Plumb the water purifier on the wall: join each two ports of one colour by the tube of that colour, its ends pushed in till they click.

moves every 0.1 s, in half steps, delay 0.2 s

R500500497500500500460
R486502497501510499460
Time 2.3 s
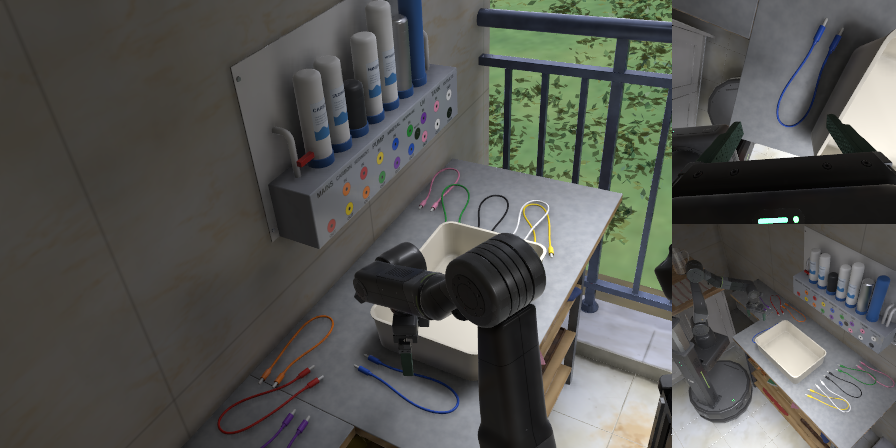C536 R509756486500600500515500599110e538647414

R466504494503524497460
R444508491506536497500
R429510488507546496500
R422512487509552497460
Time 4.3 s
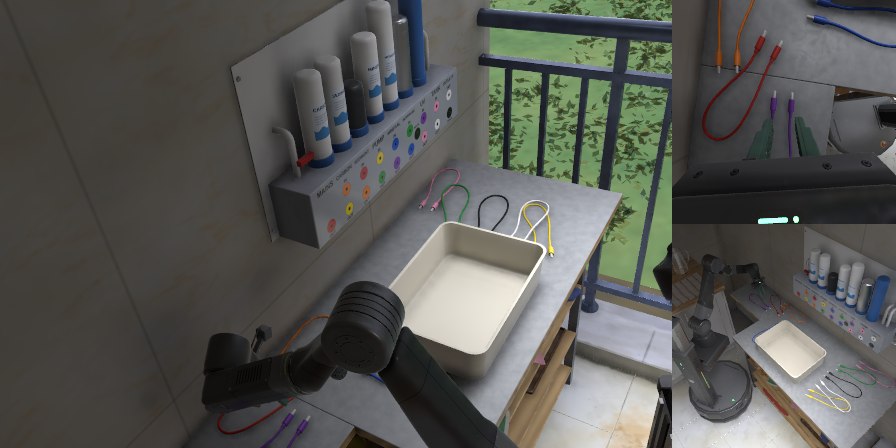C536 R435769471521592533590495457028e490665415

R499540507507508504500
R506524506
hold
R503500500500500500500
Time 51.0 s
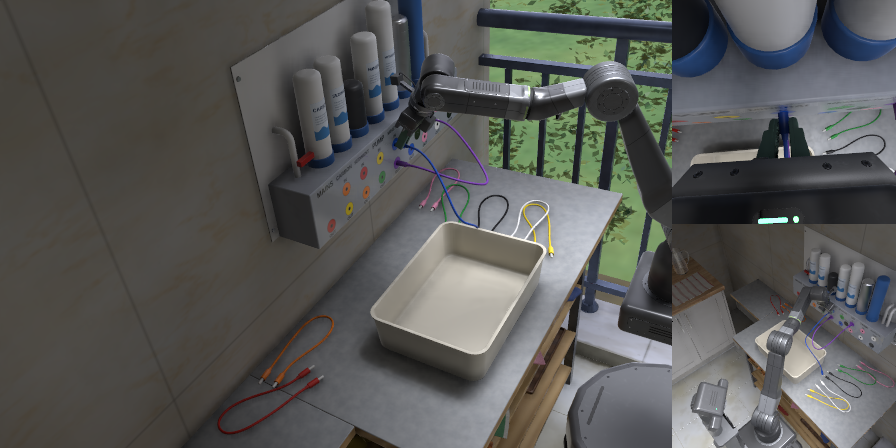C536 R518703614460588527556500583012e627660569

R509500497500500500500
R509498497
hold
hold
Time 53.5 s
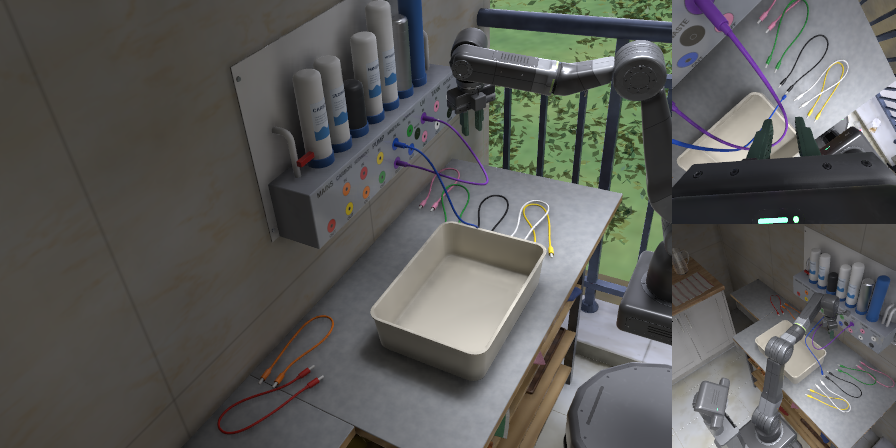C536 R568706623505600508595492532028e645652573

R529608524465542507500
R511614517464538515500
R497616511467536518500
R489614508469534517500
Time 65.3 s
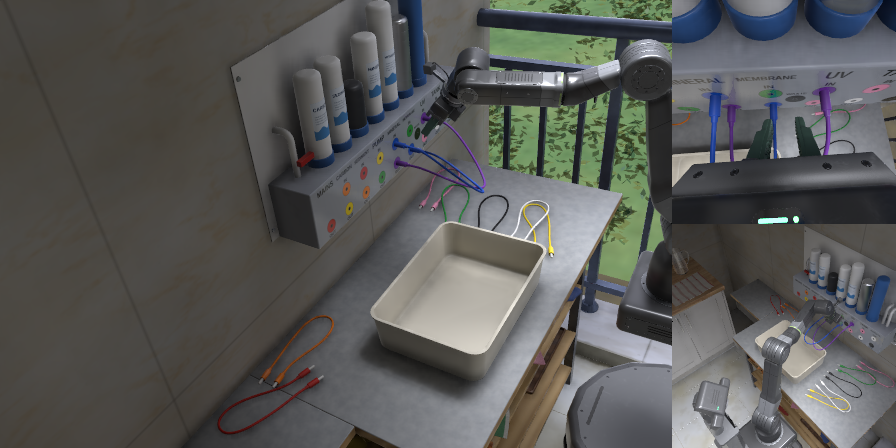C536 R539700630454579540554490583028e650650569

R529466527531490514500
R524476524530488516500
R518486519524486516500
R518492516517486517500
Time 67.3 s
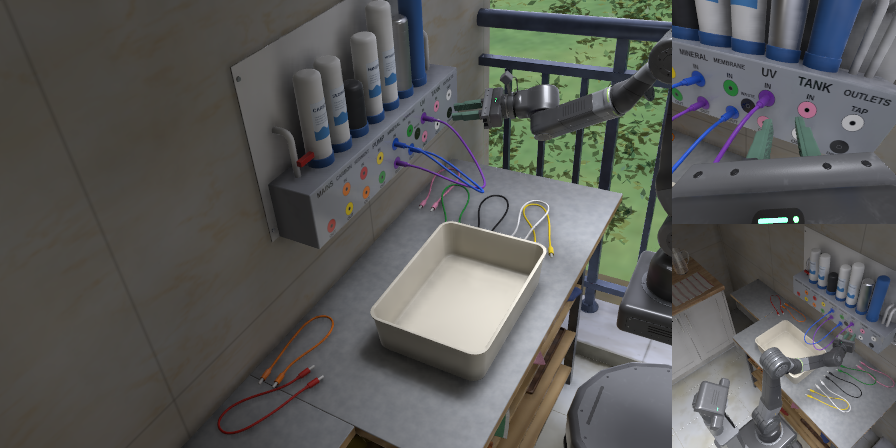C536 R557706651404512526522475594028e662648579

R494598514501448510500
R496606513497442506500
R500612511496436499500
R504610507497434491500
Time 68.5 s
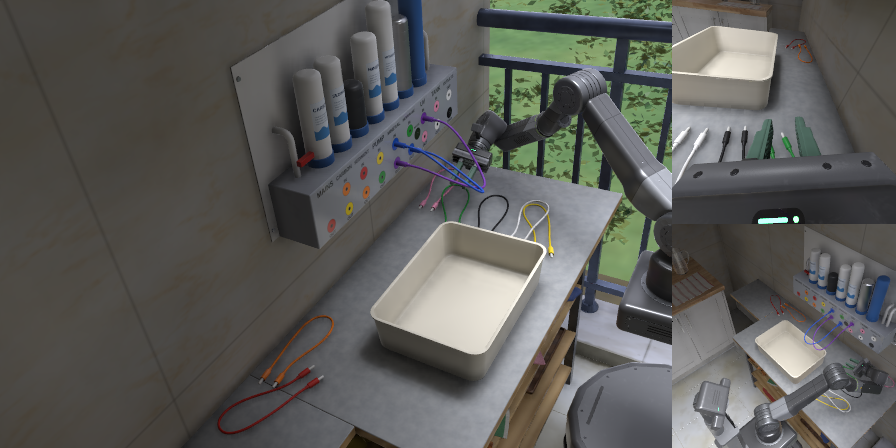C536 R559768654455546423411484542028e635695638

R504556507536472471500
R500554503530478476500
R500544492520486486500
R499534484509494494500
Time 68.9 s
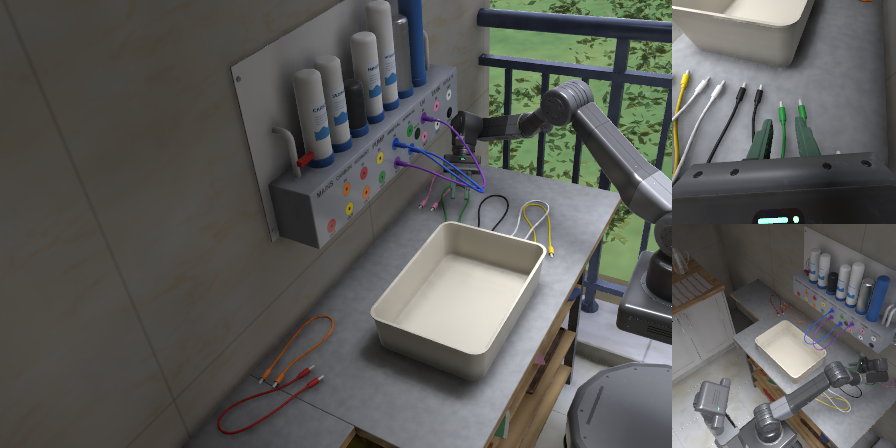C536 R560781656485572432402498519028e628701638

R500516489
hold
hold
R500496497501500499500
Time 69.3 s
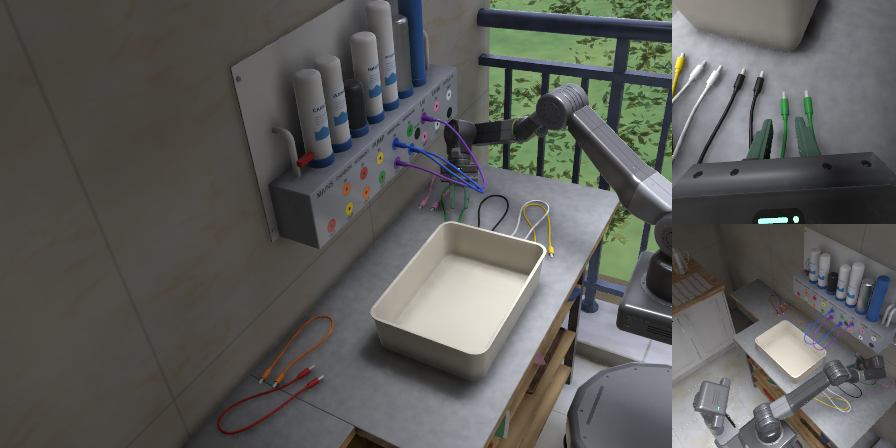C536 R560786655489575434401500516028e626701637

hold
R499508487506502500500
R496528467513504499500
R493536459514504497500
R493536465
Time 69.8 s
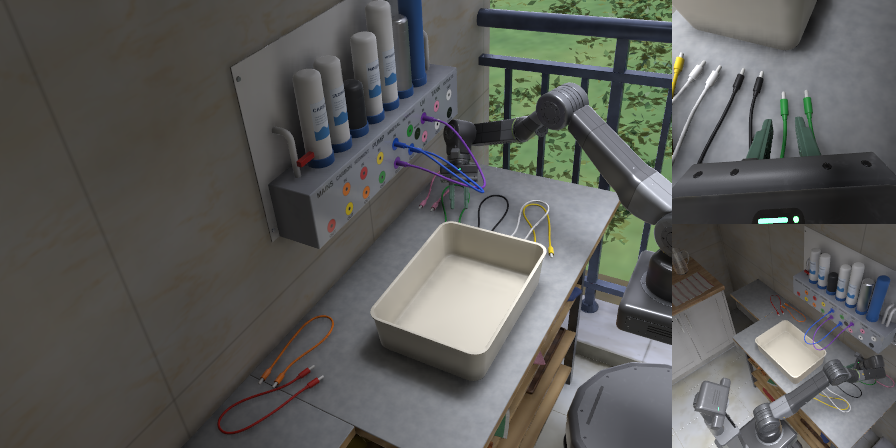C536 R559788653489577437402500517028e625698634

R496528476
R499518484
R502510490
R501504493
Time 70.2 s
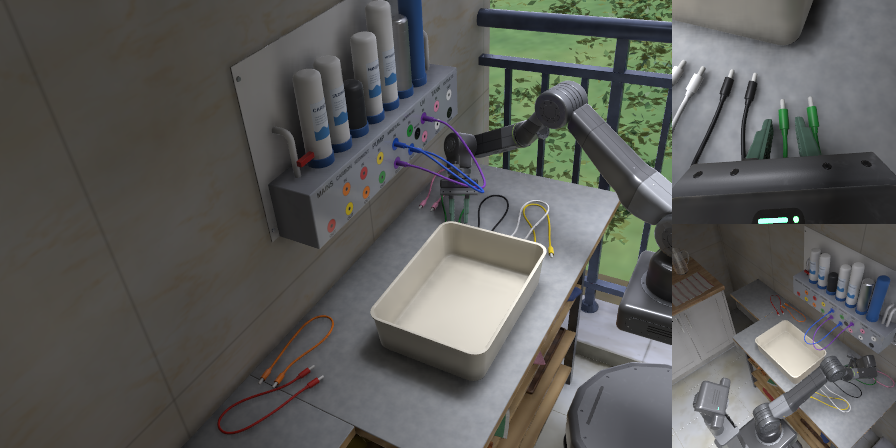C536 R558795647489580441402500519028e624698632

R499502496
hold
hold
R501500499501500501472
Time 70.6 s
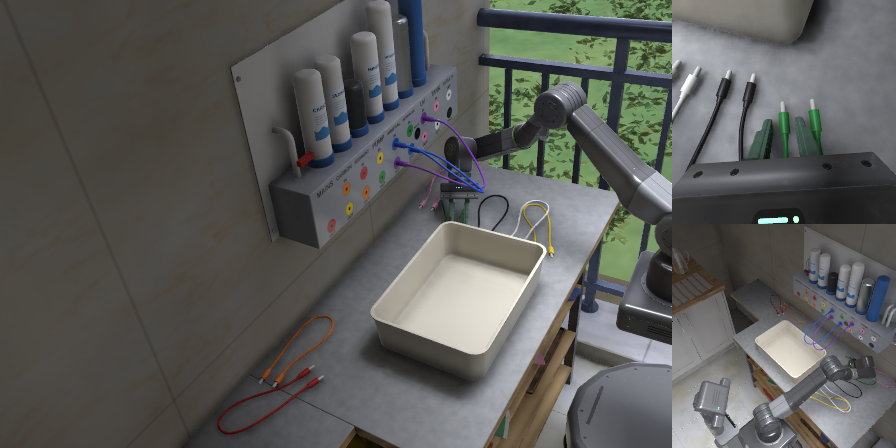C536 R558796645489580441402500519028e623698632

hold
hold
hold
hold
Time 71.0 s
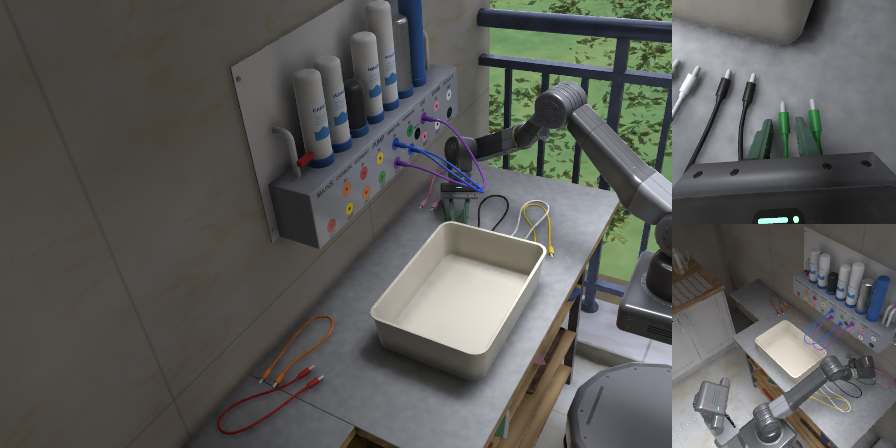C536 R558796645489580441402500519020e623697632

hold
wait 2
R500468494497502503500
R502432487491504508500
R507408473477506522500
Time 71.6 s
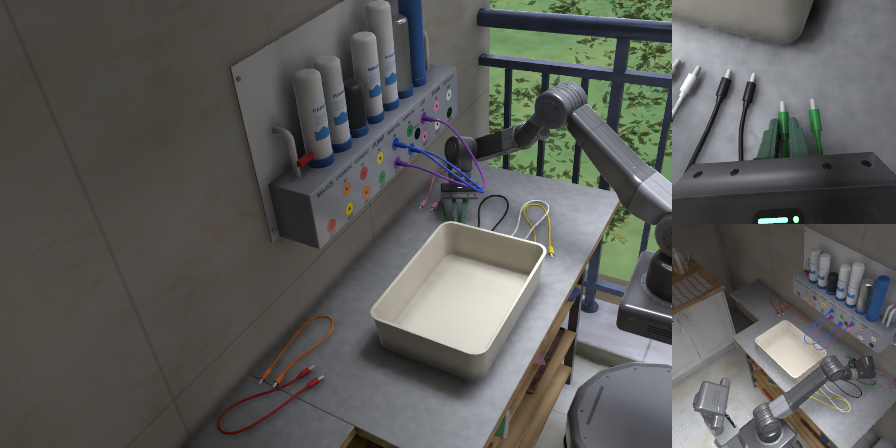C536 R558796645488580441402500519012e624696632

R510398462463512536500
R509404466457520545500
R510412476459526549500
R510416490463532551500
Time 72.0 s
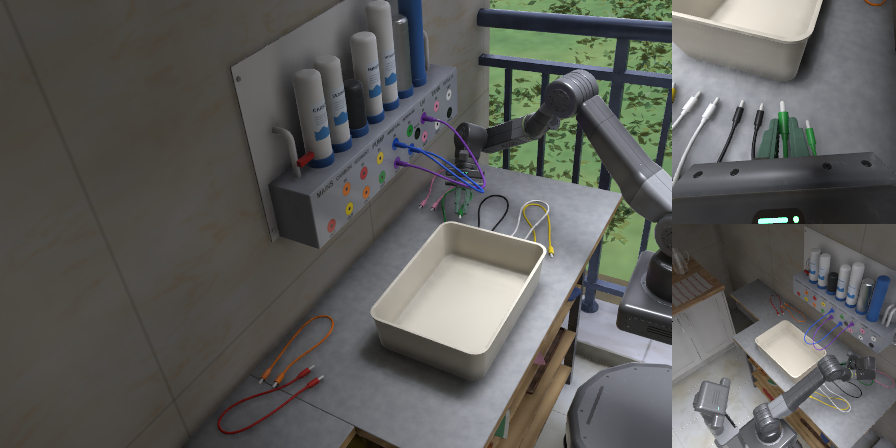C536 R559775639469562428405484528012e633686629

R513412502466538548500
R517396511468540545500
R517378514470540541500
R514366509473534535500
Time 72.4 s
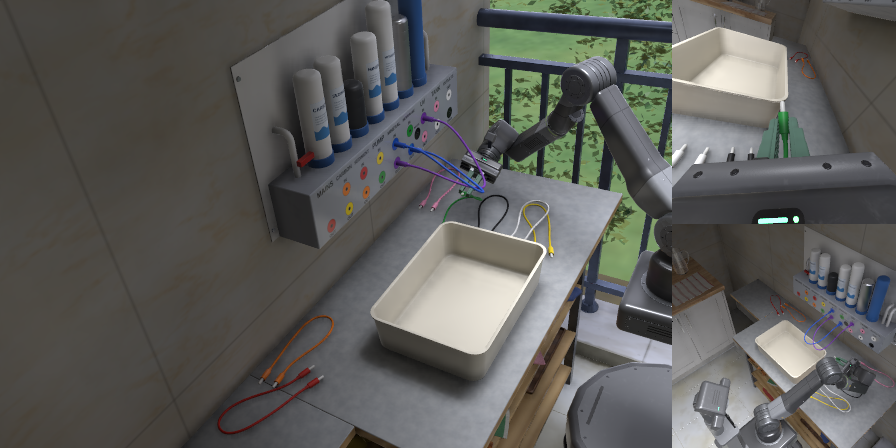C536 R562756638433524429426464557012e641678627

R510362499474526531500
R507360493477520525500
R504360490477518522500
R502360490479520521500
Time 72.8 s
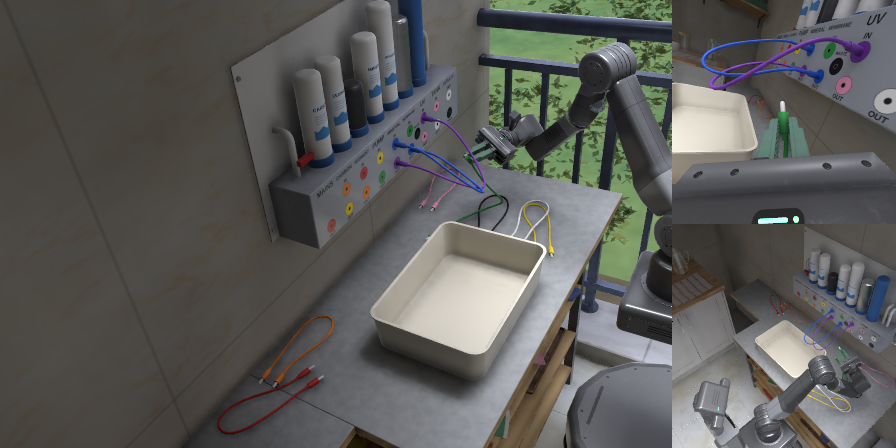C536 R565727640416492446453462580012e648666616

R499362490480522520500
R493362487481526518500
R490364484481530515500
R492366480480534508500
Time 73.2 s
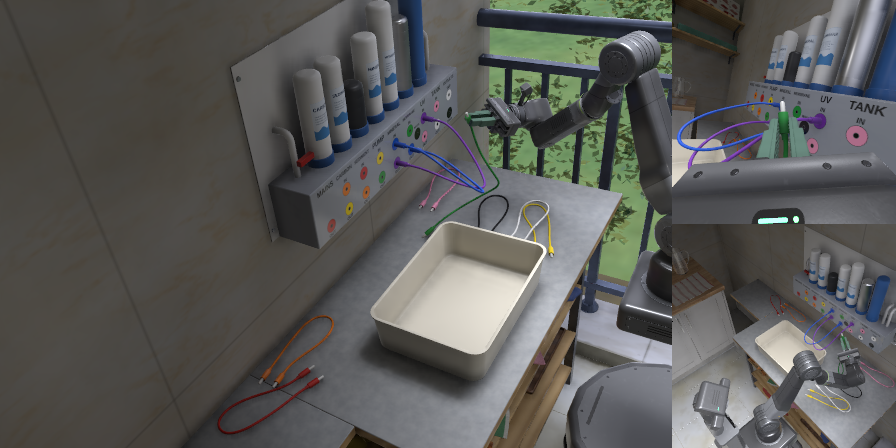C536 R565700639412473460469469590012e653658603

R495372477476538504500
R499386476472536497500
R503404477465532490500
R507424479462528484500
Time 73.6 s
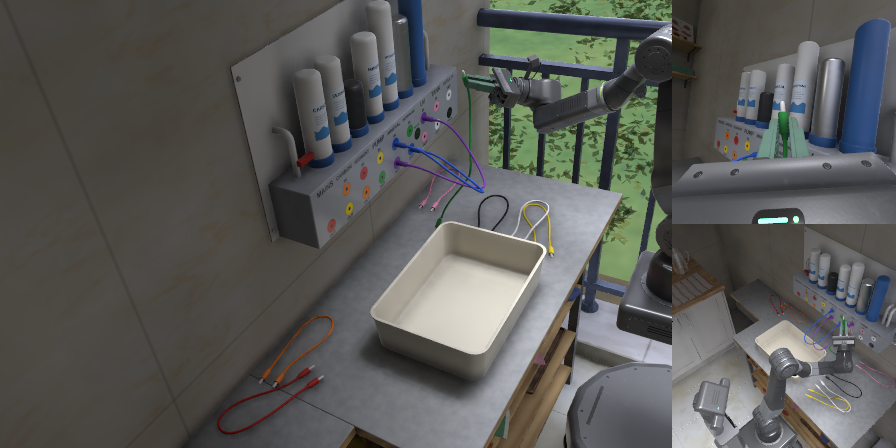C536 R563668635408462492498485599012e669646574

R509444477462524481500
R506462477465522481500
R503474480470518481500
R504484484476514484500
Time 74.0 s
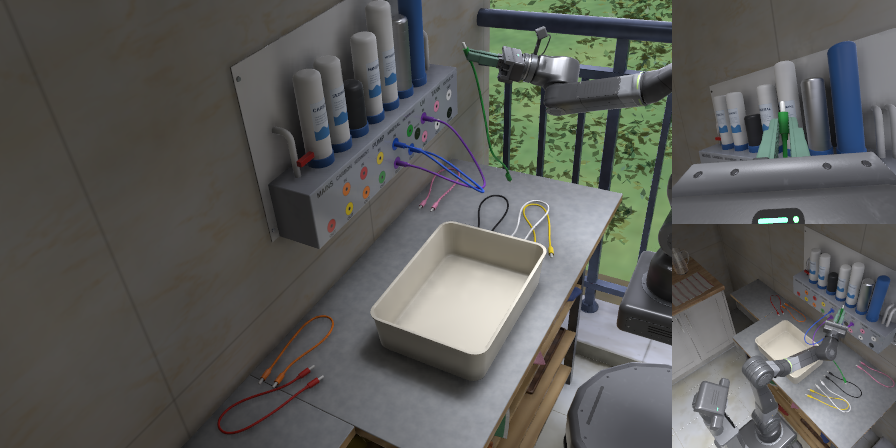C536 R564653630405475520518512598012e687644558

R504488487482510487500
R503494492490506493500
hold
R500500500500500500500
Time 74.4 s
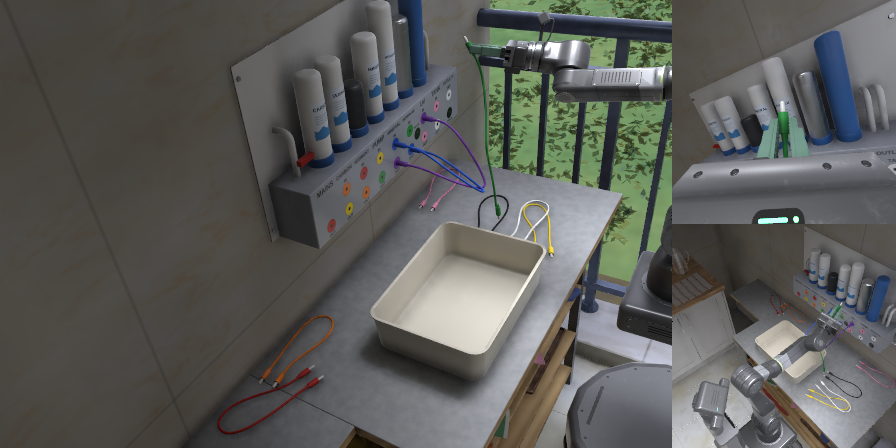C536 R565649626406489532529526592012e694645555

hold
hold
hold
hold
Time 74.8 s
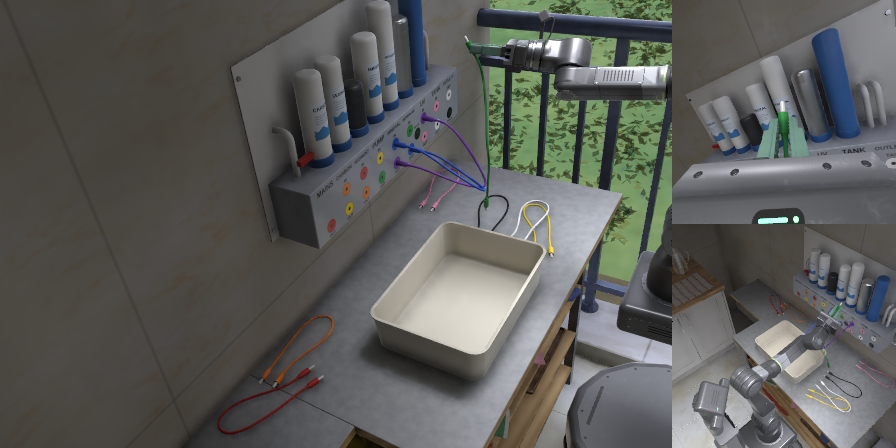C536 R565649626406490533529527592012e694645555

R497500500
hold
R497500500
hold
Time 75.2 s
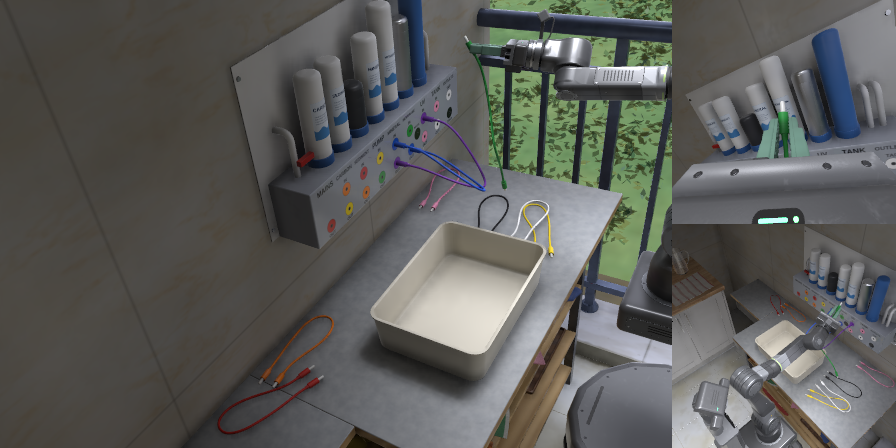C536 R565650626406490533529526592012e694645555

hold
hold
hold
R500498500499500499500
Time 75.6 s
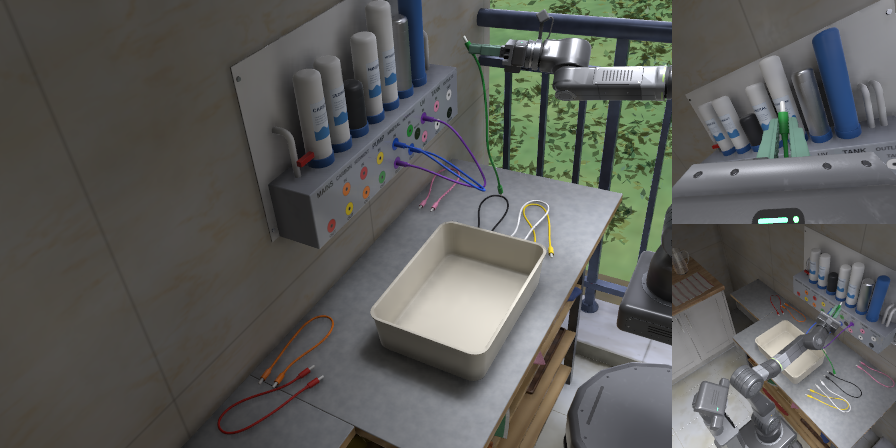C536 R565650626406490533529526592012e693645555

R499496496493502496500
R500494489486506494500
R503492483480510491500
R506492480475512488500
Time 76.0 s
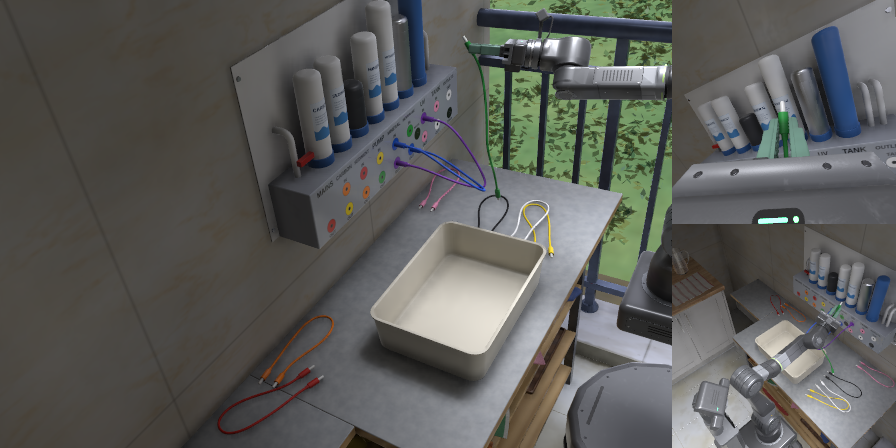C536 R564649626406493534531529590012e695645555

R509492480476512490500
R510494485482508493500
R507498490489504497500
R501500496496502499500
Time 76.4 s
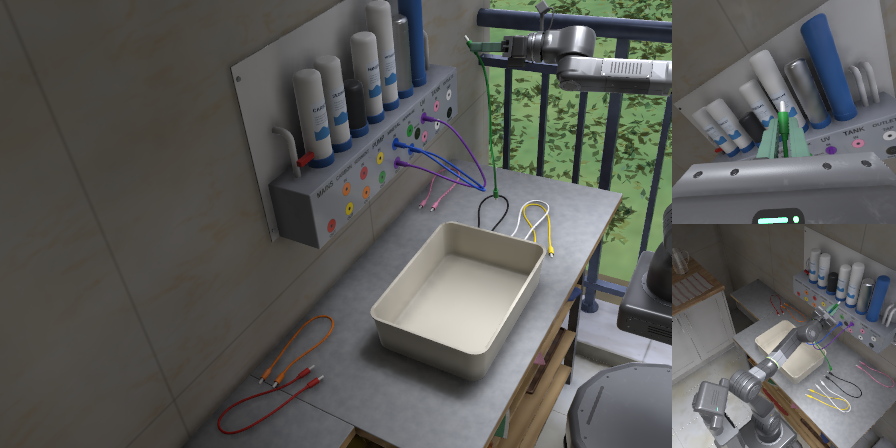C536 R566647622410506542541542581012e700645554

R500500500
hold
hold
hold
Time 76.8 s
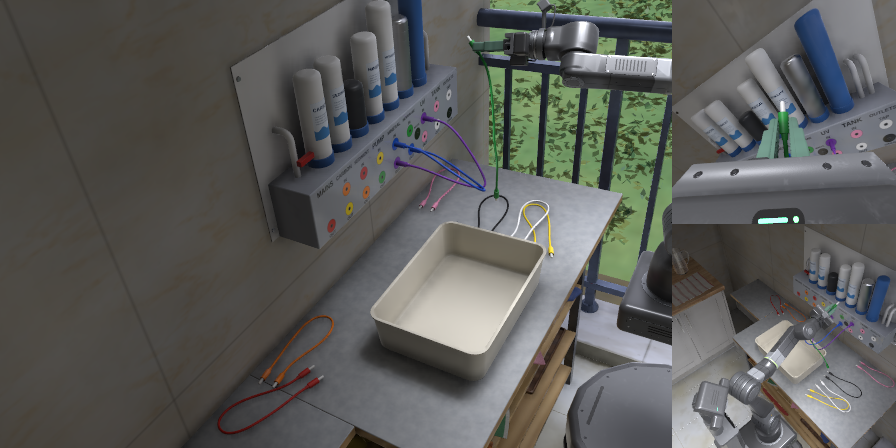C536 R566647621410509543542544579012e700645554

R500500486482504498500
R500500469460508500500
R493504453446510502500
R481512443438508505500
